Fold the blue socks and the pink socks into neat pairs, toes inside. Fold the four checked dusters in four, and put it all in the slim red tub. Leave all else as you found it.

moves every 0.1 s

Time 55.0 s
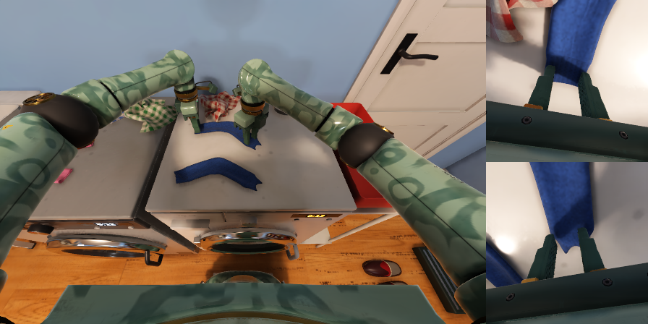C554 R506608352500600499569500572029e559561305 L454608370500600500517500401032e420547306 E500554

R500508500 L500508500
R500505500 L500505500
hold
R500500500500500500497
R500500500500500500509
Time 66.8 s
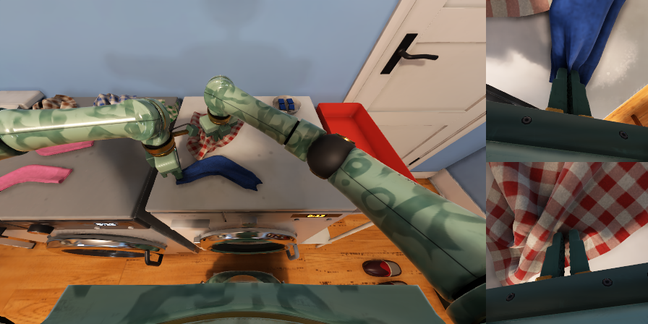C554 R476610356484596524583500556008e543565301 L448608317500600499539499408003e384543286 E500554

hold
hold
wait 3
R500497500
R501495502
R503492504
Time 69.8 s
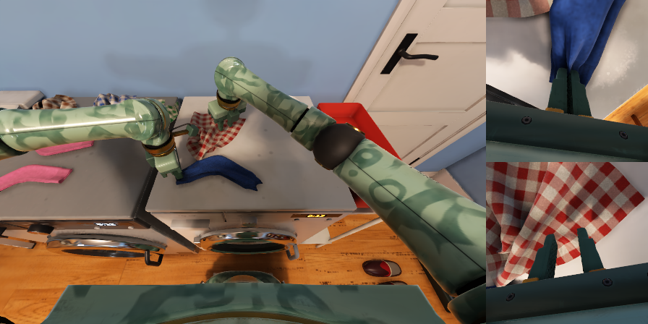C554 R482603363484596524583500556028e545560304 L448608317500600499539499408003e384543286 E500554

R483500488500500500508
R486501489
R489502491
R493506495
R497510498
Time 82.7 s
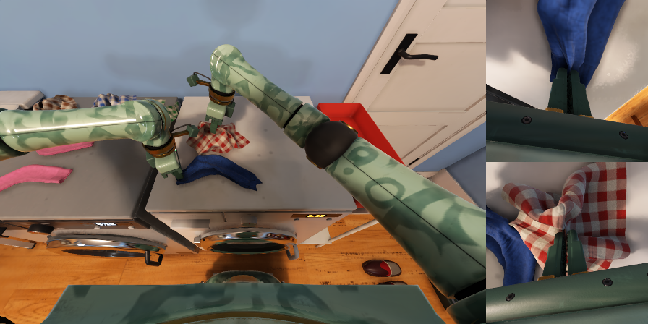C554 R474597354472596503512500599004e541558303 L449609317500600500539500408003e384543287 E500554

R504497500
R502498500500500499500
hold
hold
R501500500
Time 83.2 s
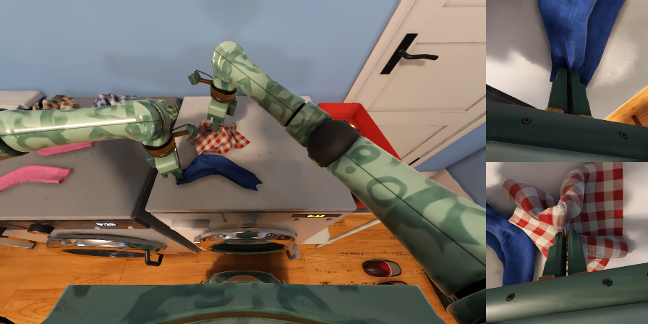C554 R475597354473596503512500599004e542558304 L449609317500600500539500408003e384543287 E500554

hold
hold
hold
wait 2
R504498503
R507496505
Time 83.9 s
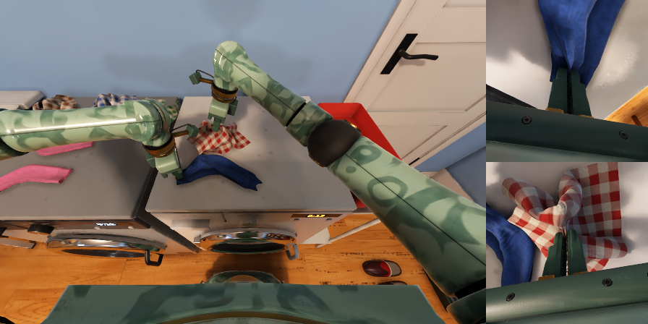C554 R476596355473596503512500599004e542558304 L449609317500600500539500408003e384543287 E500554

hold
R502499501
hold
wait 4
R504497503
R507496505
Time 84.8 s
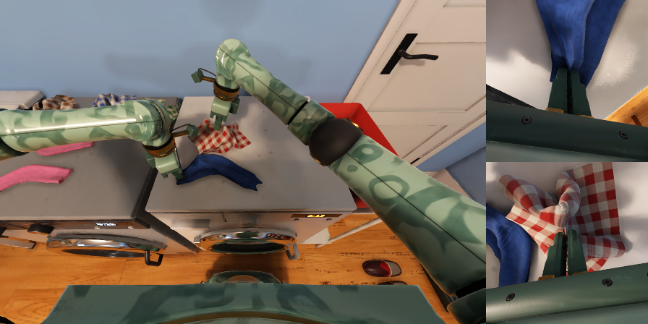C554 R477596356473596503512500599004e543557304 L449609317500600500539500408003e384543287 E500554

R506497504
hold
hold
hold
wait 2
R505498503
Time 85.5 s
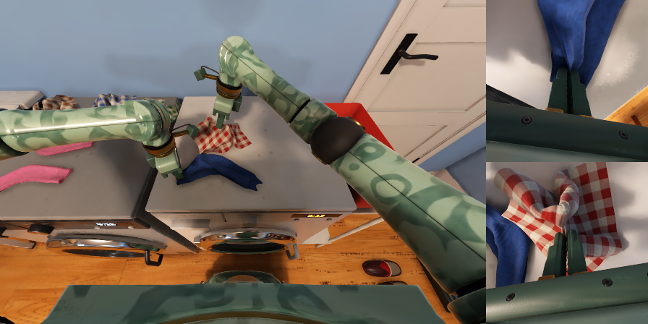C554 R479595357473596503512501599004e543557304 L449609317500600500539500408003e384543287 E500554

R508497505
R506497504
R503498503501500500500
hold
hold
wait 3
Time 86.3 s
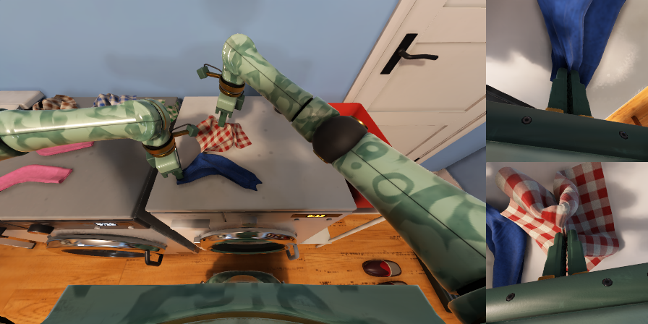C554 R480595358472596503512501599004e544556305 L449609317500600500539500408003e384543287 E500554

R505497504
R508496506
R508497505
L499502498
R503498502
hold
R503497503
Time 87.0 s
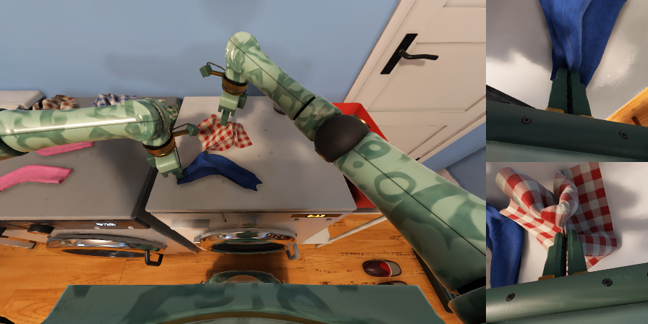C554 R482594359472596502512501599004e545556305 L449609317501600501539500408003e384543287 E500554

R506496505
R509495507
hold
hold
R504498503
hold
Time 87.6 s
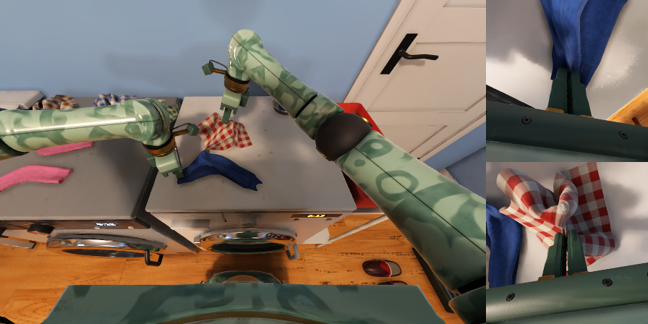C554 R483593360471596502511501599004e545555305 L449608318501600501539501408003e384543286 E500554

hold
hold
R508496506
R511495508
R510496507
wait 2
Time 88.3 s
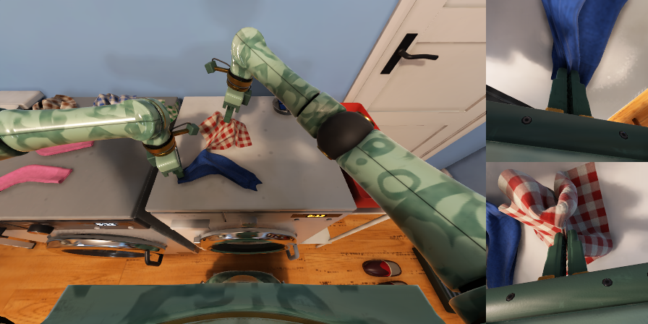C554 R485593361471596501511502599004e546555305 L449608318501600502539501408003e384543286 E500554

hold
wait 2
R509495507
R512494510
R511495509
hold
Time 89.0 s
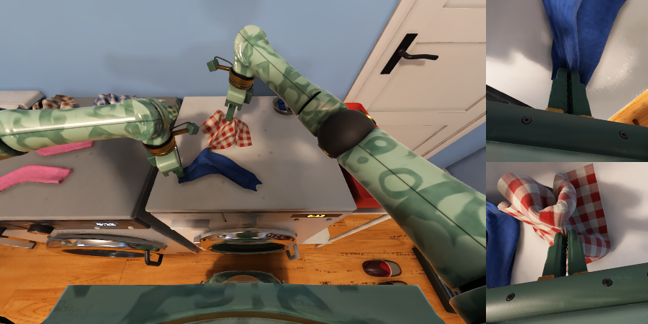C554 R486592362471596501511502599004e546554306 L449608318502600502540501408003e384543286 E500554

hold
hold
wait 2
R511495508
R514493511
R513494510
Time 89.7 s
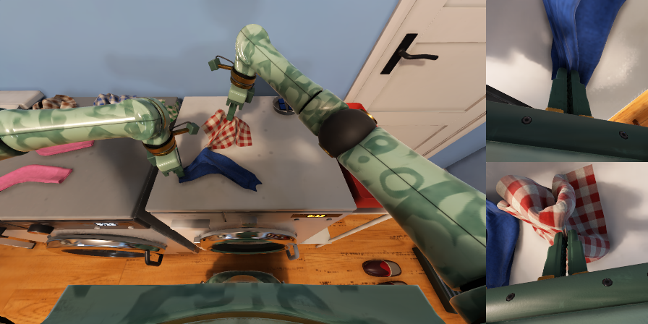C554 R488592363470596501511503599005e547553306 L450608318502600503540502408003e384543286 E500554

hold
hold
R509495507
R510495507
R513494509
R516493511
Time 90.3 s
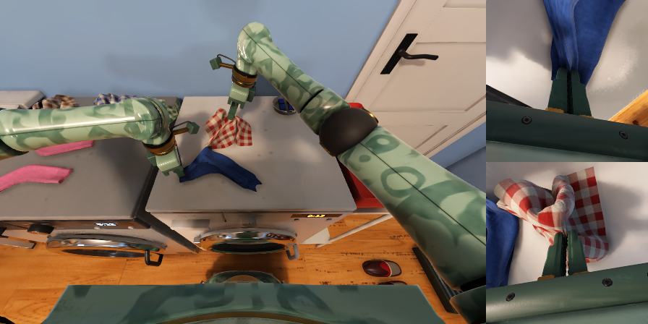C554 R489591363470596500510503599005e547553306 L450608319502600503540502408003e384543286 E500554

R515494511
hold
hold
hold
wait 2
R514493511
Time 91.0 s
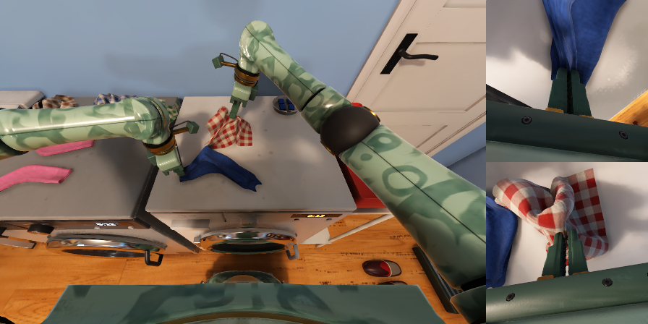C554 R490591364470596500510503599005e547552306 L450608319502600503540502408003e384543286 E500554

R518492513
hold
hold
hold
hold
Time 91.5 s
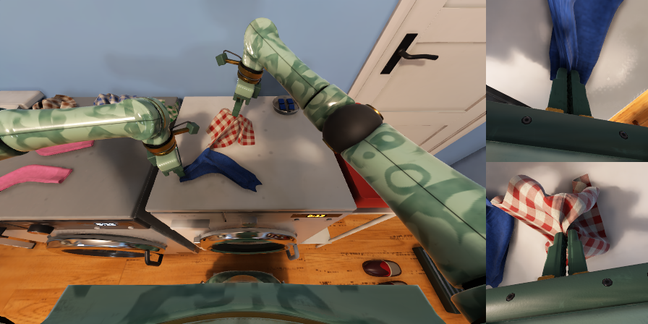C554 R492590366470595500511503599005e548551306 L450608319502600503540502408003e384543286 E500554

R510496507
hold
hold
R514494509
R517493511
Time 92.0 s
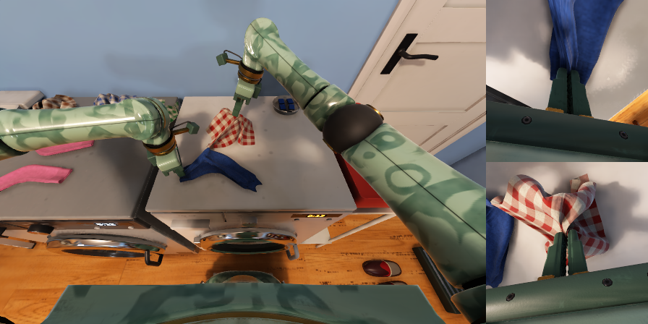C554 R493590366470595500511503599005e548551306 L450608319502600503540502408003e384543286 E500554

R516493510
hold
hold
hold
R507497505503501498490
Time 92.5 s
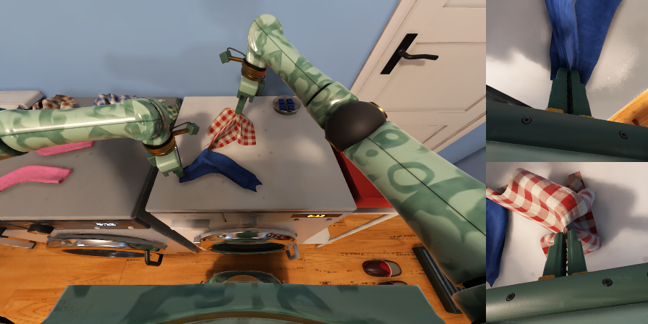C554 R495589367471596501511502599004e549550307 L449608318502600502540501408003e384543286 E500554

hold
hold
R511495508
R515493510
R514494509
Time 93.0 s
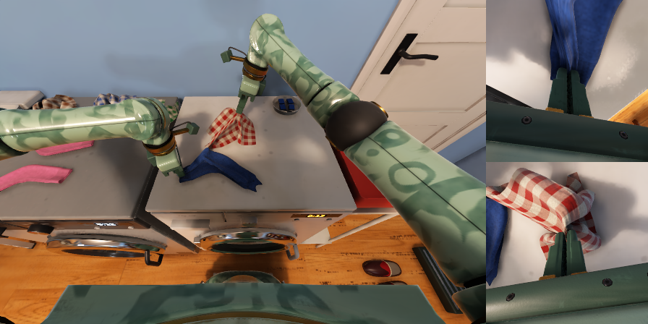C554 R496589368470595501510502599003e549550307 L450608318502600503540502408003e384543286 E500554

hold
R510496507
hold
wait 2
R513494509
R517493511
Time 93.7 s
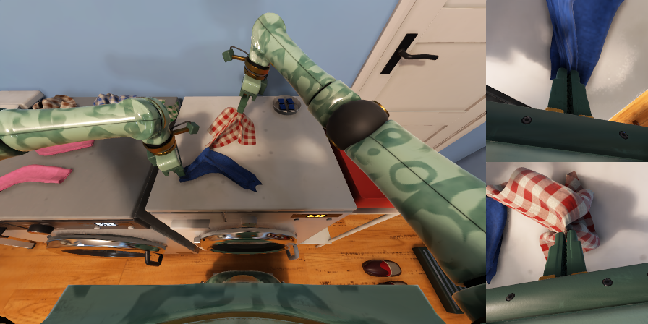C554 R496589368470595500510503599003e549550307 L450608319502600503540502408003e384543286 E500554

R516493511
hold
hold
hold
hold
R517493510
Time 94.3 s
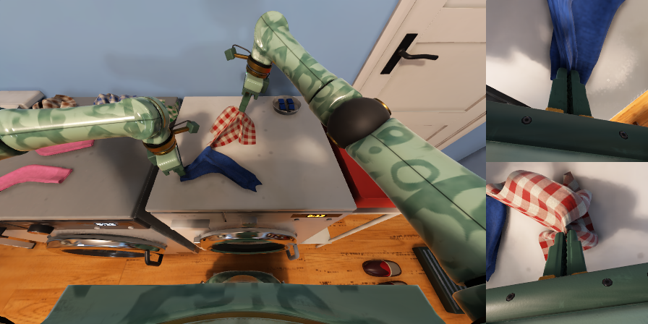C554 R498588369470595500510503599003e549549307 L450607319503600504540502408003e384543286 E500554

R520492511
R519492510
hold
hold
hold
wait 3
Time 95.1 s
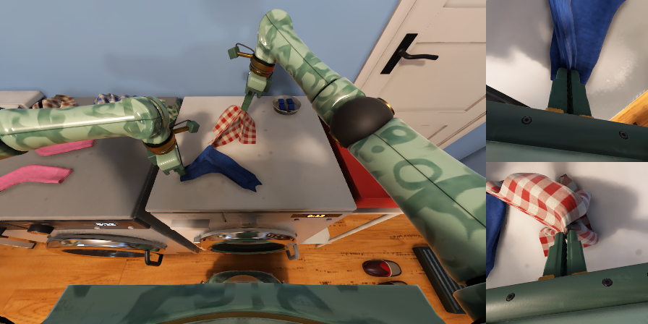C554 R500587369469595499509504599003e551549307 L450607319503600504540502408003e384543286 E500554

R518492511
R521491512
R520492512
R505496503
hold
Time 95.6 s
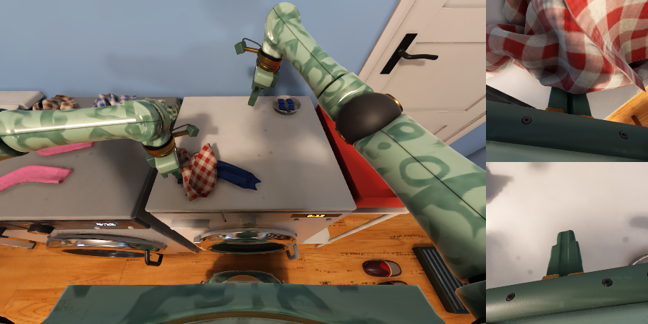C554 R506585373472596503512500599000e553547308 L448609317500600500539500408003e384543287 E500554

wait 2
L500500500
hold
L500500499
L500500499
hold
R498499497500501500510
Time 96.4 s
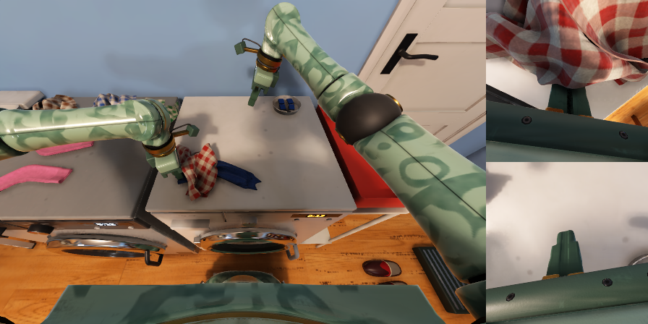C554 R506585373472596503512500599000e553547308 L449609317500600500539500408003e384543287 E500554

R493498492500504500508
R487498486500507500516
R481498480500510501500
R477498476499511501510
R476497475499512501500
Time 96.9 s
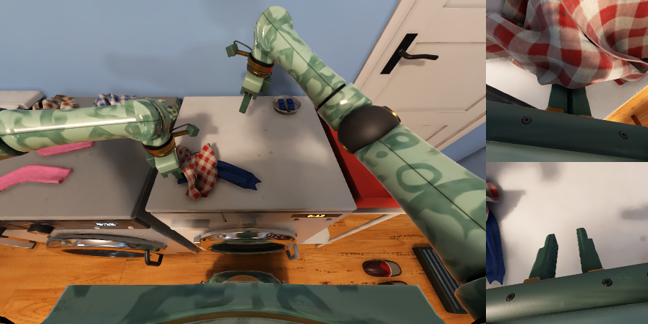C554 R498585365472596508526500597026e556553307 L448609317500600500539500408003e384543287 E500554

R475497475500512500511
R475497475500512500500
R475497474499513501510
R476497475499513501500
R476499475499511501503
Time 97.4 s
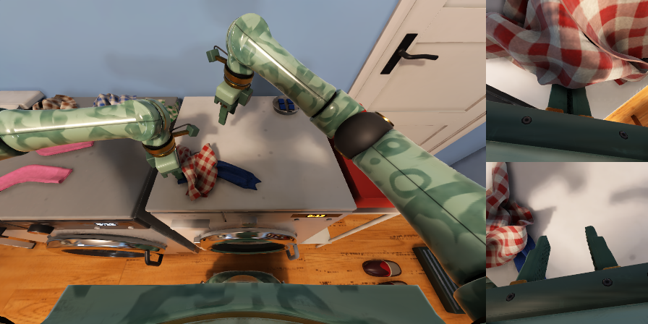C554 R485583352474596514548500588047e555556306 L449609317500600500539500408003e384543287 E500554

R478504473500507500500
R481510472500504500500
R483514472
R485517475
R487521480
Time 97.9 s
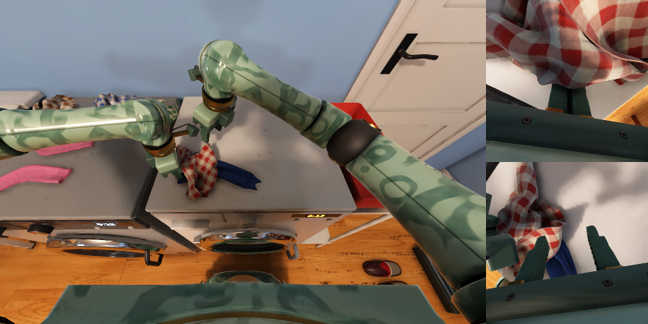C554 R475588339475595517554500584050e552560305 L449609317500600500539500408003e384543287 E500554

R490524488e494519493
R494525496e494519492
R497523501
R498517502
R499511501
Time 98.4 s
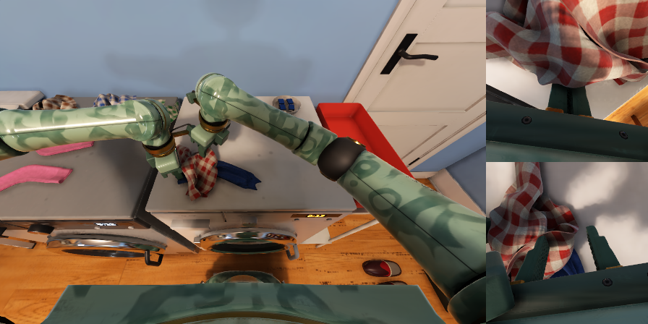C554 R471601335475595516554500584050e550568301 L449609317500600500539500408003e384543287 E500554

hold
hold
R500499500
hold
R500499500500500500483
hold
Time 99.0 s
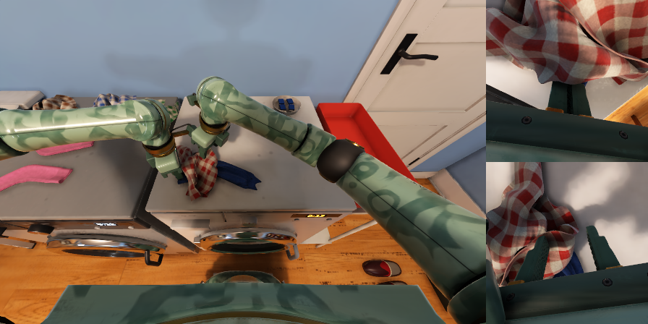C554 R471602336475595516554500584045e550568301 L449609317500600500539500408003e384543287 E500554

hold
hold
R500499500500500500490
R500499500500500500490
R500499499500500500492
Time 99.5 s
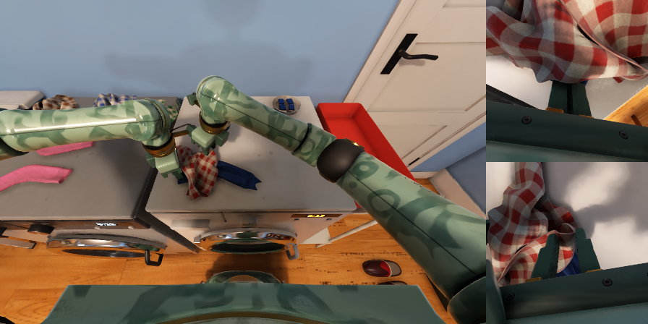C554 R471602336475595516554500584023e550568301 L449609317500600500539500408003e384543287 E500554

hold
hold
R500500500
R500500500500500500492
R500499500500500500492
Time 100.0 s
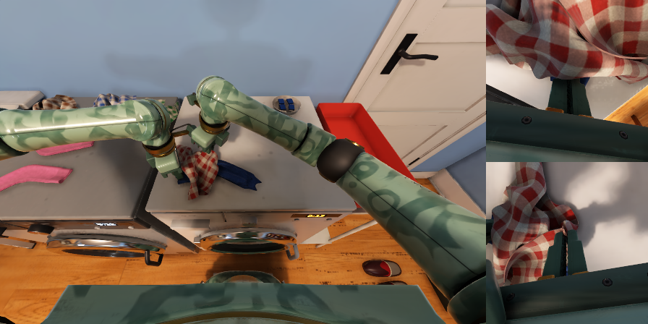C554 R471602336475596516554500584004e550568301 L449609317500600500539500408003e384543287 E500554

R500499499500500500495
hold
hold
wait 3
R501494501
R501488502
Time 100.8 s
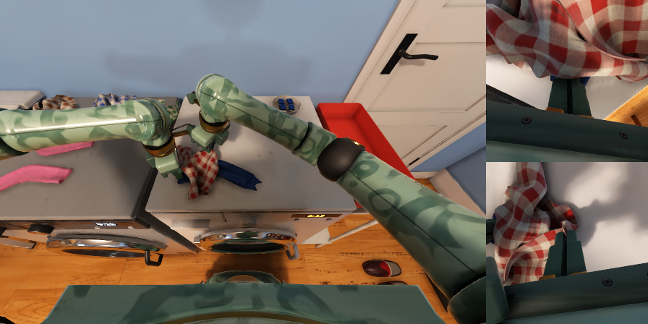C554 R471600336475595516554500584003e550568301 L449609317500600500539500408003e384543287 E500554

R502482504
R503478504
R503476505
R503476506
R504478508
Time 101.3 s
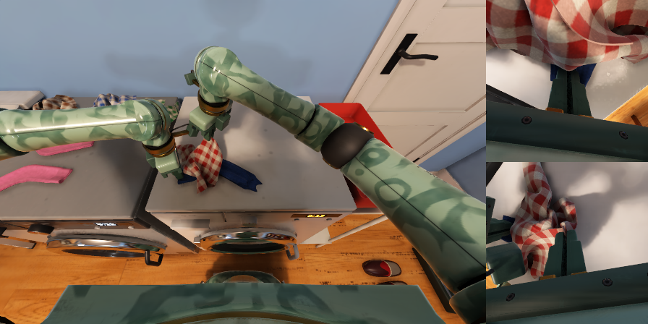C554 R473589339475595516554500584003e550560304 L449609317500600500539500408003e384543287 E500554

R507480510
R508481512
R508483514
R507485513
R506487511
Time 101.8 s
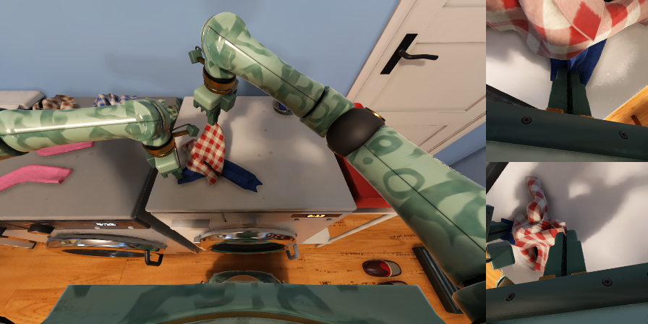C554 R476580346475596516554500584003e551553306 L449609317500600500539500408003e384543287 E500554

R505490508
R504493505
R502496502
hold
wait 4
R502500503
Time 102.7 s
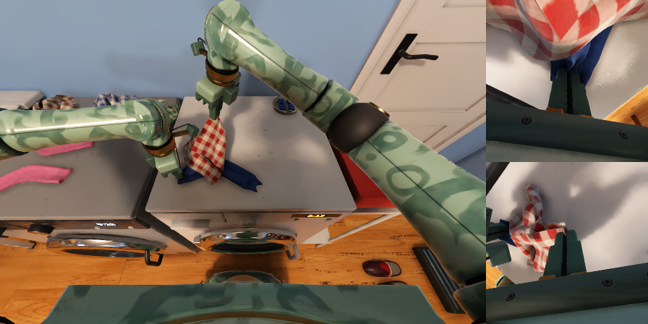C554 R478578348475596516554500584003e551551307 L449609317500600500539500408003e384543287 E500554

R505500508
R508501512
R509501515
R510501516
R510500516
